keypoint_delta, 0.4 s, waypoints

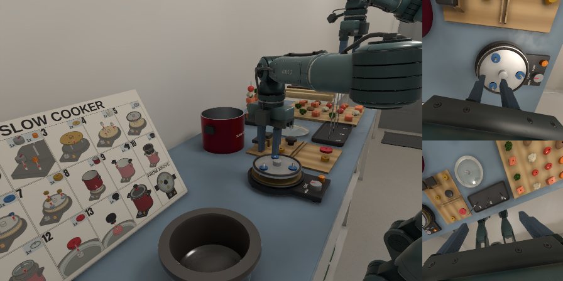R 475 113 967, 0 100 0, 70 0 71, 110. L 141 303 654, -1 100 -1, 72 0 -69, 32. Base. Camera 399, -2 38 92, 100 4 0

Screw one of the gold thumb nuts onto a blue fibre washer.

L523500550516499531487499467 B500500500
